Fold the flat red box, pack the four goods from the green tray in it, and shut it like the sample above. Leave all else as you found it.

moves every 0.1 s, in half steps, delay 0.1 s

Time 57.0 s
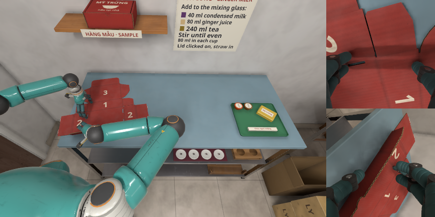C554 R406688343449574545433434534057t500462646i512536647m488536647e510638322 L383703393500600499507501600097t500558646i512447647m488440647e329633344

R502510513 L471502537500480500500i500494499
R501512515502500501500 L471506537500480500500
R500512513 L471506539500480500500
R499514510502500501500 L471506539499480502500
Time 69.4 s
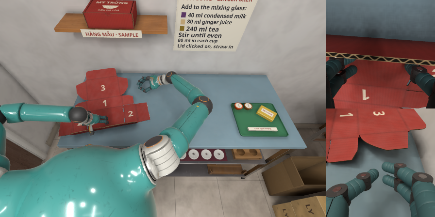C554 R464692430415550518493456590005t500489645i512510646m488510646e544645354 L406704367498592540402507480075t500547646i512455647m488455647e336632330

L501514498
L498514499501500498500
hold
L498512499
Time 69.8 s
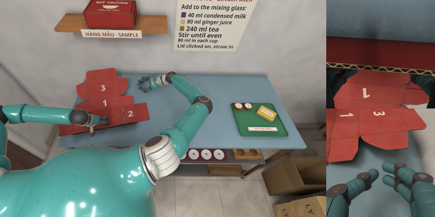C554 R464692430415550518493456590005t500489645i512510646m488510646e544645354 L406704367496590543402505480075t500547645i512455647m488455647e337633330

hold
hold
R500500500
hold
R500500500
Lt500499501
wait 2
L500514500
L500518500
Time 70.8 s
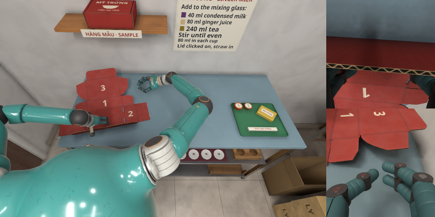C554 R464692429415550518493456590005t500489645i512510646m488510646e544645354 L406704366496590543402505480075t500547646i512454646m488455647e337633330

L498520499
L498522499
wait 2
R485524508 Li500499501
R471544512
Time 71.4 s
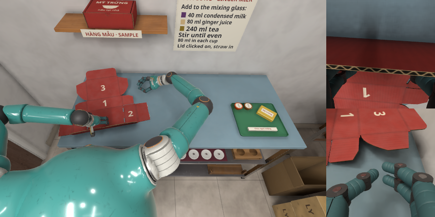C554 R464692429415550518493456590005t500489645i512510646m488510646e544645354 L406704367495590544402505480075t500547645i512455646m488455647e338633330

R464552514
R463548516
R454536512
R444520509 Lt500498501
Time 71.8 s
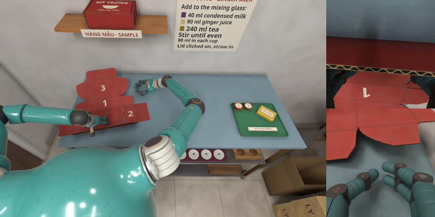C554 R457702432415550517493456590005t500489645i512510646m488510646e536652357 L406704367496590544402505480075t500547645i512455647m488455647e337633330

R439508507e463500517
R437502505
R437498505
R439500501
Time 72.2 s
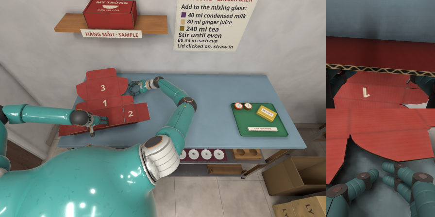C554 R444704433415550518493456590005t500489645i512510646m488510646e528654360 L406704366496590544402505480075t500547646i512455647m488455647e337633330

R447490489500496500500 Lt500498500
R458480474500488500500
R481474462500478500500
R498474455500468500500 Lt500497501i500498501
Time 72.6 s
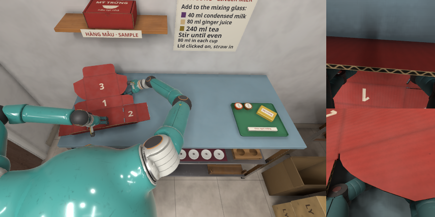C554 R433702430414550514489456589005t500489645i512510646m488510646e523653362 L406704367496590543402505480075t500547645i512455647m488455647e337633330

R503482457506468502500e506492502
R503490465513470506500e504502499
R502498475518472510500
R502504482521476513500t500499501
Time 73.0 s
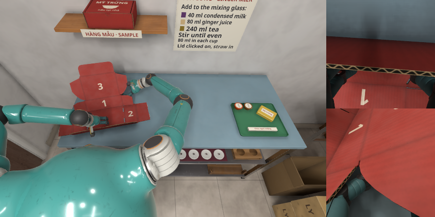C554 R433698420412548496470452582004t500489645i512510646m488510646e524652362 L406704366496590544402505480075t500547645i512455647m488455647e337633330

R500504487523478514500
R499504489523480514500 Li500498500
R499506489523480514500
R501506490525480514500
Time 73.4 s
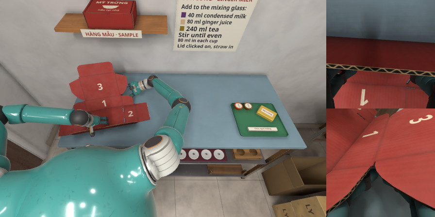C554 R433698416409539488463435567005t500488646i512510646m488510646e522658361 L406704366496590543402505480075t500547645i512455647m488455647e337633330

R501502490525478512500i500501501
R502500488525476508500
R500498487525476506500
R500498487526476504500
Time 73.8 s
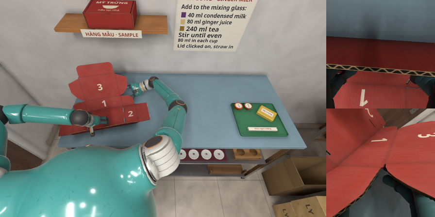C554 R433698413408534478460421546006t500488646i512511647m488510646e518660361 L406704366496590543402505480075t500547646i512454646m488455647e337633330

R501498485528476505500i500499499
R501498485529478507500
R501498485529478507500i500498499e496492505
R502498486528478505500
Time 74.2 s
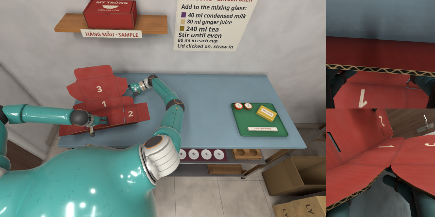C554 R434697410411535469458412521007t500488646i512513647m488510646e515660362 L406704366496590543402505480075t500547646i512454646m488455647e337633330

R503498484528478505500i500497499
R502500482528478505500i500496499
R503502478527478496500 Li500499501
R505504472524482485500
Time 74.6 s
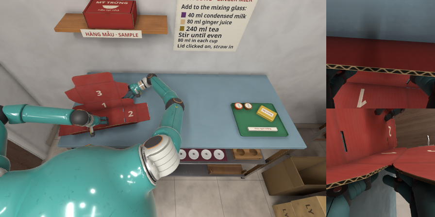C554 R434696406415538463461408495007t500488646i512513647m488510646e515658362 L406704366496590543402505480075t500547646i512454646m488455647e337633330

R501500465522488478500i500495498
R499498458519492473500i500495498
R495494450516500471500
R491490449513508473500e552456494
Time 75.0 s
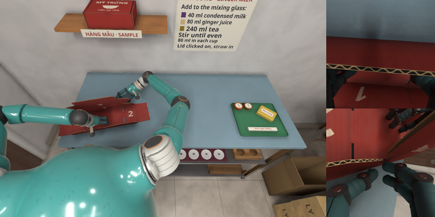C554 R435696399426556462450417475005t500488646i512509646m488510646e522654362 L406704366496590543402505480075t500547645i512454647m488455647e337633330

R494498460512510476500t500500499
R498510472506506483500i500501501
R499512485501502490500t500499500 Li500501500
R499510491i500503502
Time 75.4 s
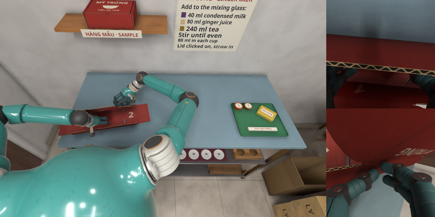C554 R434695391435571473435429471002t500489645i512507645m488510646e530646362 L406704366496590543402505480075t500547646i512453647m488455647e337633330

Rt500498501
Ri500504502
Ri500505502
Ri500506503
R499510497496500501500 Li500502500
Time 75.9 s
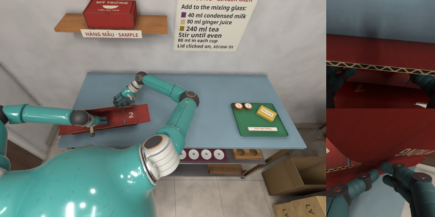C554 R434695391436572473434431470002t500490645i512507645m488510646e530646362 L406704366496590543402505480075t500547646i512453646m488455646e337633330

R503516524489496513500t500497502i500506503
R506520552485492527500t500496502i500503501
R508516559480498536500t500496502
R504504554478506537500i500498499
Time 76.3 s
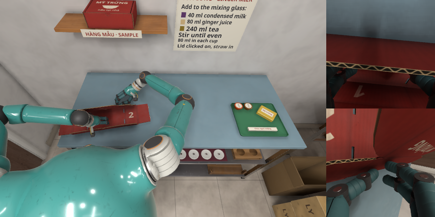C554 R435697398428560465446420474008t500488646i512515648m488510646e526651362 L406704366495590543402505480075t500547646i512453646m488455647e338633330

R500502544474516527500t500501500i500497499 Li500503501
R498502539472522516500i500497499
R499506535466528508500t500502499i500497499
R503508535464532501500 Li500503501
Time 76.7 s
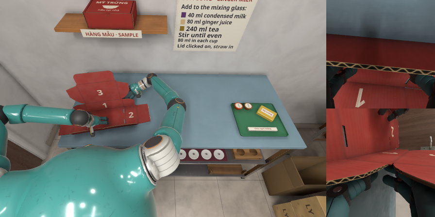C554 R435696407414538465460408498007t500488646i512512647m488510646e517658362 L406704366496590543402505480075t500547646i512454646m488455647e338633330

R526514536468536496500e523502493
R553514538469538492500e546496488
R574508537466532489500e548490488 Li500504500
R584500532464526488500e540484492
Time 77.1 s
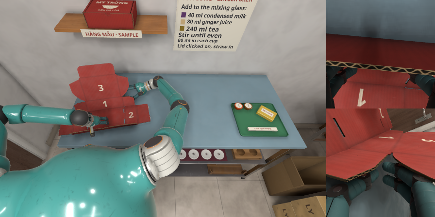C554 R443699415408535480460414532005t500489645i512511647m488510646e521659360 L406704366496590543402505480075t500547646i512454647m488455647e337633330

R581486516461522485500e546482488
R577476497455520483500e554478484
R567474480453516483500 Lt500497500
R558468470453514483500
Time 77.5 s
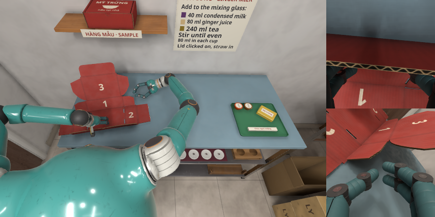C554 R460695417410540484459434563005t500489645i512511647m488510646e532655358 L406704366496590543402505480075t500547646i512454646m488455647e338633330

R547478458452516485500
R535488450454518487500 Li500504501
R524500440453520489500
R515506433452522491500e555490455
